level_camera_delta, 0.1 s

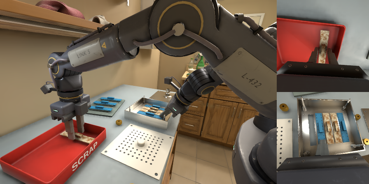R 117 274 509, -43 80 42, 49 -19 85, 0. L -199 270 366, 0 100 0, 33 0 95, 30. Base. Camera 301, 1 31 95, 100 -3 0

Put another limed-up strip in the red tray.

R500510500499500499500 L512476506500501500500
